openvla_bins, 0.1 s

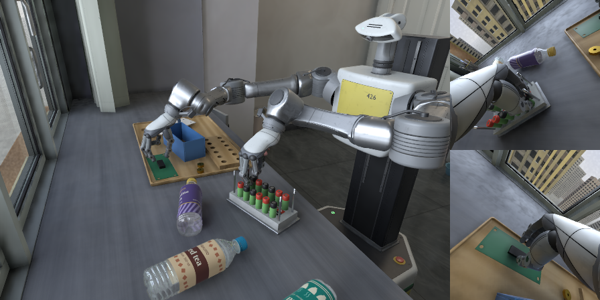R -227 19 1052, 0 90 44, -92 17 -35, 31, tips 15 27 134, 26 74 136, 6 75 135, -11 44 71. L 79 81 882, 2 92 40, 76 -27 59, 8, tips 16 -38 135, 26 -59 135, 6 -65 135, -11 -47 60. Base. Camera 521, 0 -90 -43

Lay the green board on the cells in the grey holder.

128 133 130 128 128 128 77 128 128 128 128 128 128 128 128 128 128 128 128 128 128 128 128 128 128 0 128 128 127 128 128 128 128 128 128 128 128 128 128 128 128
